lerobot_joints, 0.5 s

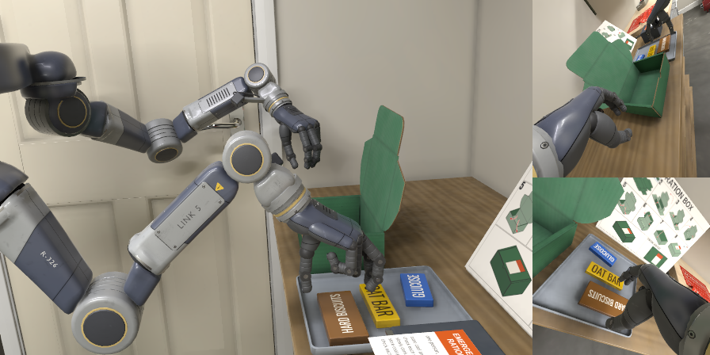R joints -3 39 0 92 -6 -92 8, 591 -184 889, 3 0 -100, 99 -11 3, 78, tips 15 0 125, 24 93 125, 6 93 125, -10 40 66, -21 39 59. L joints 49 69 -51 70 87 -81 -42, 593 264 962, 11 -14 -98, -60 78 -18, 34, tips 15 -22 124, 24 -72 125, 7 -71 125, -10 -40 67, -21 -39 59. Torso joints 506. Base. Camera 472 -860 1247, 3 96 -27, 100 -5 -6
{"right_j1.pos": -2.9, "right_j2.pos": 39.1, "right_j3.pos": -0.4, "right_j4.pos": 92.0, "right_j5.pos": -5.5, "right_j6.pos": -92.3, "right_j7.pos": 7.5, "right_grip.pos": 81, "right_thumb_x.pos": 14.5, "right_thumb_y.pos": 0.0, "right_thumb_z.pos": 124.9, "right_index_x.pos": 23.7, "right_index_y.pos": 92.6, "right_index_z.pos": 125.5, "right_middle_x.pos": 6.5, "right_middle_y.pos": 93.3, "right_middle_z.pos": 125.2, "right_ring_x.pos": -9.7, "right_ring_y.pos": 39.9, "right_ring_z.pos": 65.7, "right_little_x.pos": -21.0, "right_little_y.pos": 39.1, "right_little_z.pos": 59.5, "left_j1.pos": 49.2, "left_j2.pos": 68.9, "left_j3.pos": -50.8, "left_j4.pos": 70.3, "left_j5.pos": 86.6, "left_j6.pos": -81.1, "left_j7.pos": -42.3, "left_grip.pos": 36, "left_thumb_x.pos": 15.1, "left_thumb_y.pos": -22.3, "left_thumb_z.pos": 124.4, "left_index_x.pos": 23.8, "left_index_y.pos": -71.7, "left_index_z.pos": 125.1, "left_middle_x.pos": 6.6, "left_middle_y.pos": -71.3, "left_middle_z.pos": 125.0, "left_ring_x.pos": -9.9, "left_ring_y.pos": -40.3, "left_ring_z.pos": 66.6, "left_little_x.pos": -21.0, "left_little_y.pos": -38.8, "left_little_z.pos": 59.3, "t1.pos": 505.6, "forward.pos": 0.0, "left.pos": 0.0, "turn_left.pos": 0.0}

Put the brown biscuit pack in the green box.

{"right_j1.pos": -2.0, "right_j2.pos": 35.5, "right_j3.pos": -0.2, "right_j4.pos": 91.2, "right_j5.pos": -3.0, "right_j6.pos": -87.3, "right_j7.pos": 4.5, "right_grip.pos": 67, "right_thumb_x.pos": 14.6, "right_thumb_y.pos": 6.9, "right_thumb_z.pos": 123.9, "right_index_x.pos": 23.6, "right_index_y.pos": 85.7, "right_index_z.pos": 125.5, "right_middle_x.pos": 6.5, "right_middle_y.pos": 85.5, "right_middle_z.pos": 125.2, "right_ring_x.pos": -9.7, "right_ring_y.pos": 39.9, "right_ring_z.pos": 65.8, "right_little_x.pos": -20.8, "right_little_y.pos": 39.1, "right_little_z.pos": 59.5, "left_j1.pos": 49.2, "left_j2.pos": 68.9, "left_j3.pos": -50.8, "left_j4.pos": 70.3, "left_j5.pos": 86.6, "left_j6.pos": -81.1, "left_j7.pos": -42.3, "left_grip.pos": 35, "left_thumb_x.pos": 14.5, "left_thumb_y.pos": -22.1, "left_thumb_z.pos": 124.4, "left_index_x.pos": 23.8, "left_index_y.pos": -72.0, "left_index_z.pos": 125.1, "left_middle_x.pos": 6.6, "left_middle_y.pos": -72.2, "left_middle_z.pos": 125.0, "left_ring_x.pos": -9.9, "left_ring_y.pos": -40.4, "left_ring_z.pos": 66.4, "left_little_x.pos": -20.8, "left_little_y.pos": -39.3, "left_little_z.pos": 59.2, "t1.pos": 505.6, "forward.pos": 0.0, "left.pos": 0.0, "turn_left.pos": 0.0}
